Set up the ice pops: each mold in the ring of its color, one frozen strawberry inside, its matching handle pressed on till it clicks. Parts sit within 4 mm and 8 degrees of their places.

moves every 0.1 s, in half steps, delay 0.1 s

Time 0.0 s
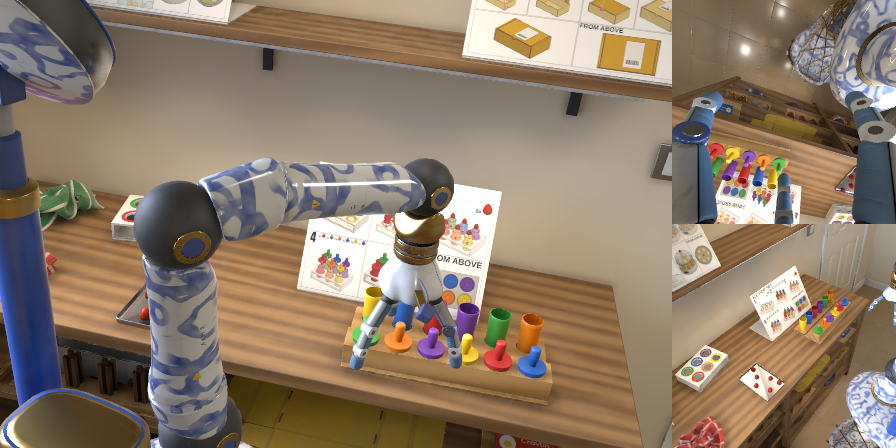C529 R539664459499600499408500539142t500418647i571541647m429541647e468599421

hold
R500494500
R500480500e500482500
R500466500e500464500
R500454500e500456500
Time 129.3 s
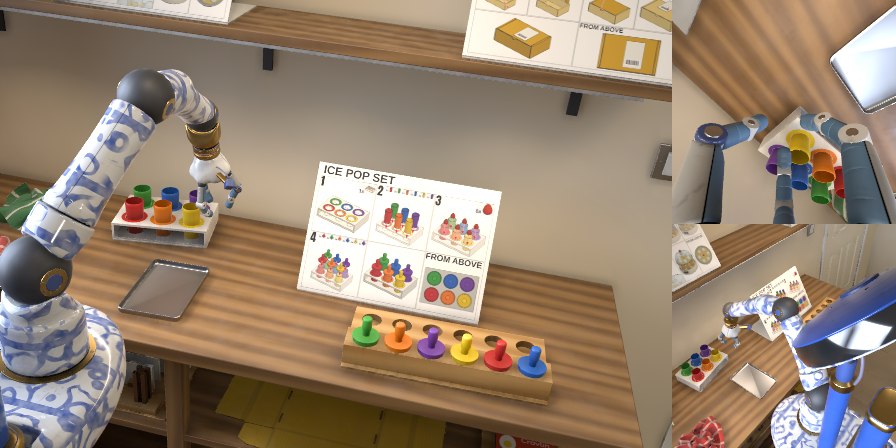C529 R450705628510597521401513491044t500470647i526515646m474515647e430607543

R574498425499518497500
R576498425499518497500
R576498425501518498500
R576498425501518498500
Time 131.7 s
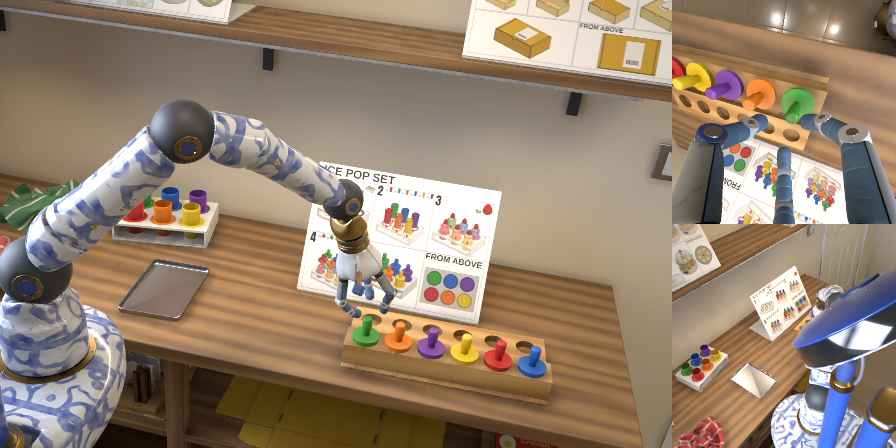C529 R534706542529595510417519552044t500470647i526515646m474515647e452606504

R500504500t500503500i498499500m503498500
R498522499t500506500i496498500m505497500
R497540496
R498546495t500506500i496498500m505497500
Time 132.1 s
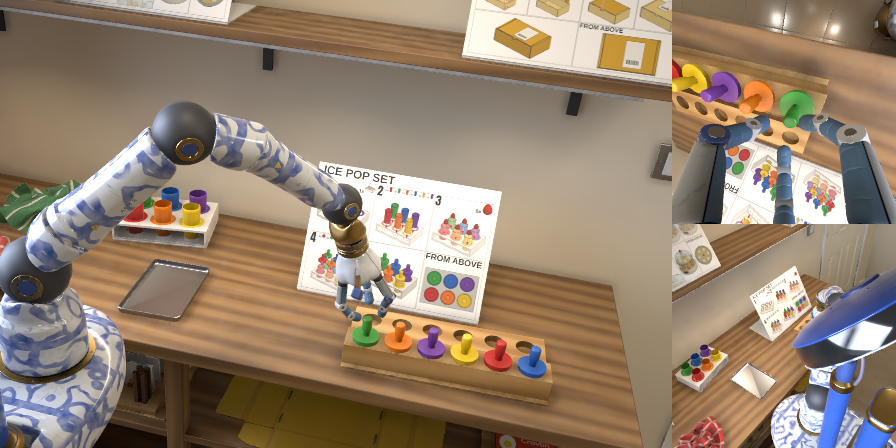C529 R534711541529595510417519552036t500475647i523513646m478513647e454608504

R499542497t500506500i496498500m505497500
R500532500t500506500i496498500m505497500
R500520500t500506500i496498500m505497500
R498510499t500506500i496498500m505497500
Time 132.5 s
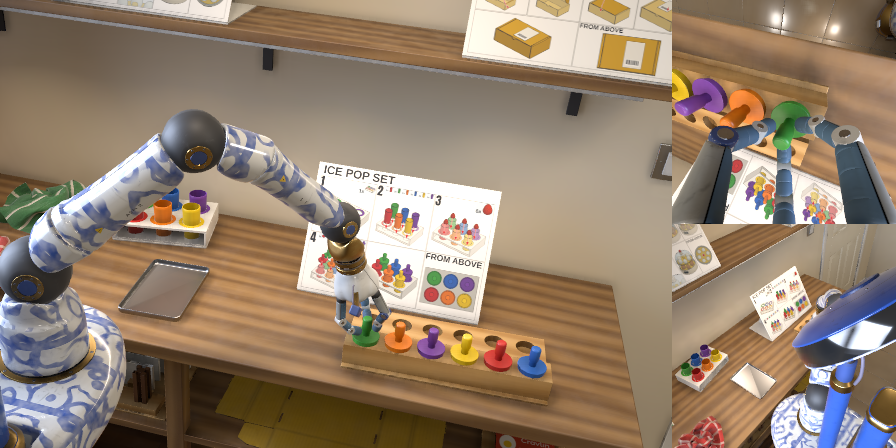C529 R534718541529595510417519552023t500482647i519511646m483510647e457611505

Rt500506500i496498500m505497500
R500500500t500506499i496498500m505497499
Rt500500499i496497500m500499499
Rt500505498i495497498m506496497
Rt500511494i488493493m514491492
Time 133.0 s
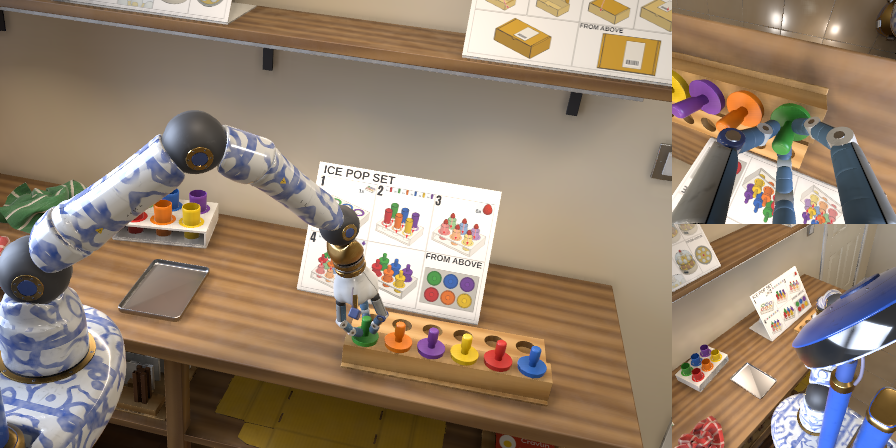C529 R533719541529595510417520552018t500485647i515509647m485509647e457611505

Rt500514494i487492492m517491491
Rm516491491
R500494500
R500472500
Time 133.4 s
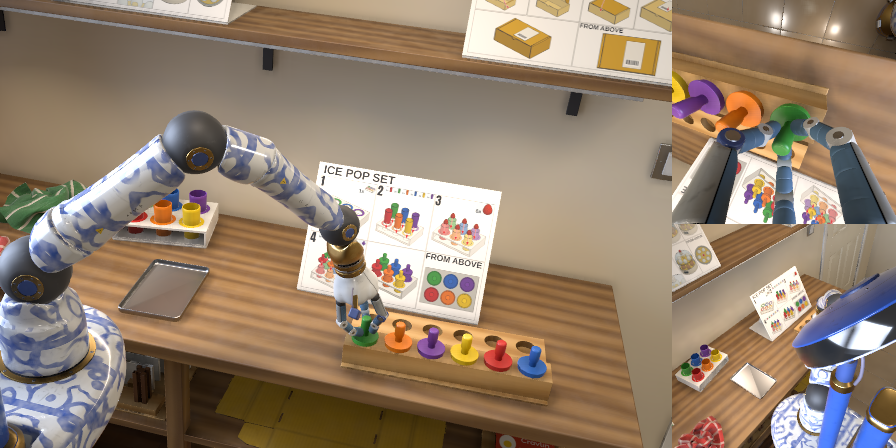C529 R534719541529595510417520552015t500487647i515509646m487508647e456611505

R500448500m515490491
R494424504500498500500
R486412511500496500500
R468426529500494500500t500513493i485491491m517489490
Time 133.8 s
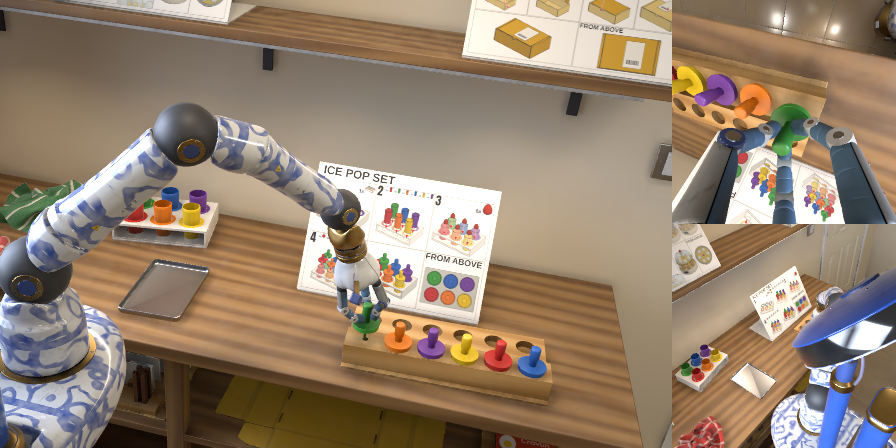C529 R533706542529595510417520552015t500487647i515509646m486508647e450604503

R450452545500494500500t500515492i483490489m519488488
R434476559500492500500t500516491i481489488m521487487
R426490566499490502500t500511494i487493493m515491491
R422496569499490502500
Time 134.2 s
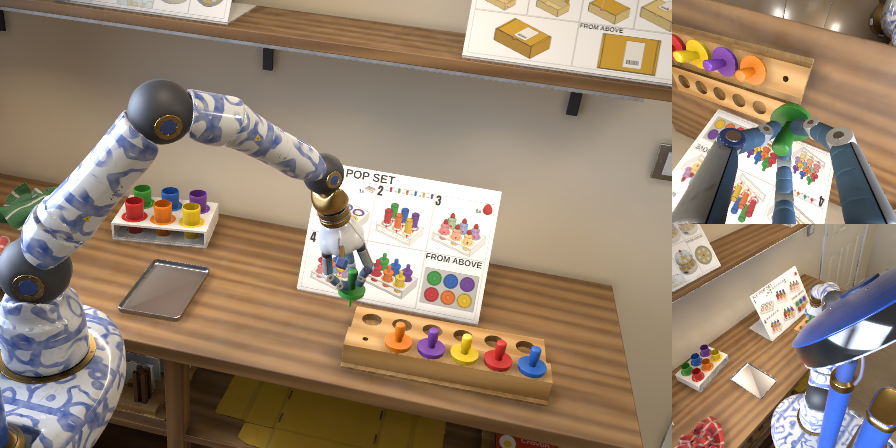C529 R521696552529595512414520547014t500488646i514509646m487508647e441597507

R422498569499490502500
R421498568500488500500
R421498568500488500500
R420498570501488503500i487492493
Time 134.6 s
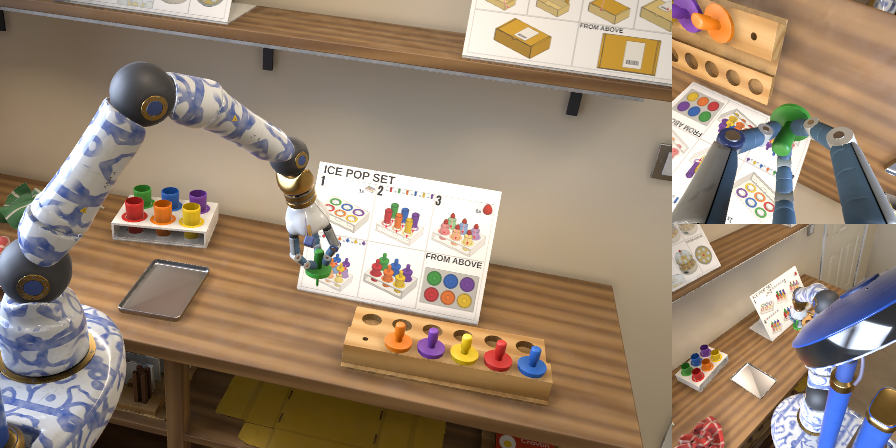C529 R504696568528595514411521540015t500487646i515509646m487508647e433594513

R422498569501488503500
R422498569500488500500
R422498569500486500500
R422496569501486503500
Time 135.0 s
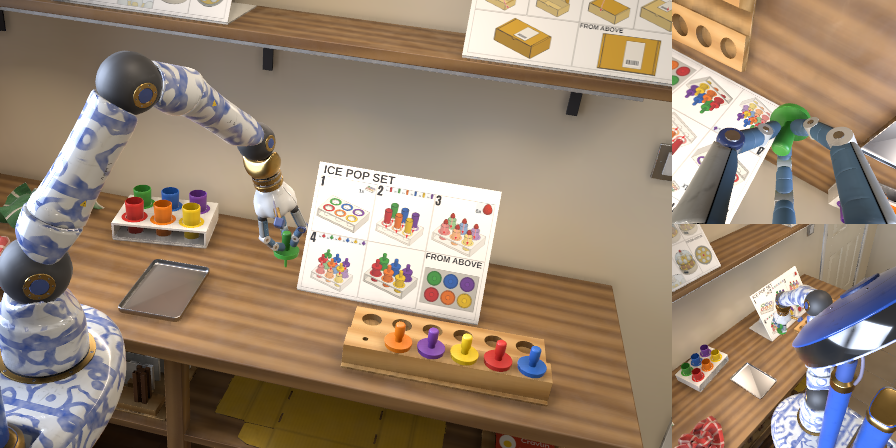C529 R486695584527595516407521531015t500487646i515509646m487508647e428593518

R423496567501486503500
R421498568500486500500
R420498570500486500500
R422498569502486501500
